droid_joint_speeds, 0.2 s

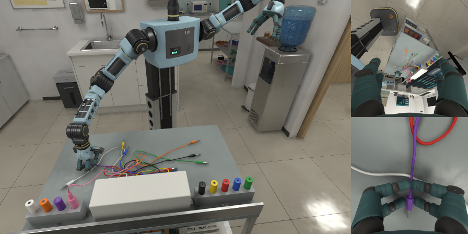R joints -25 42 34 71 50 -77 3, 222 -630 -7, 0 1 -100, 74 -68 -1, 0, tips 19 -5 110, 19 11 109, -19 15 109, -19 -14 109. L joints 146 51 -124 86 -37 93 31, 452 227 526, -1 -41 -91, 100 -3 0, 112, tips 19 66 131, 19 -66 131, -19 -66 131, -19 66 131. Torso joints 847. Base. Camera 991 -684 734, -66 49 -57, 60 80 -1

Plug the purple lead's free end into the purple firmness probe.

[0.00, 0.00, 0.00, 0.00, 0.00, 0.00, 0.00, 1.00, 0.000, 0.034, -0.042, 0.000, -0.078, -0.062, 0.000, -0.078, -0.063, 0.000, 0.076, -0.064, 0.00, 0.00, 0.00, -0.01, 0.00, 0.00, 0.00, 0.00, 0.000, 0.000, 0.000, 0.000, 0.000, 0.000, 0.000, 0.000, 0.000, 0.000, 0.000, 0.000, 0.000, 0.000, 0.000, 0.00]
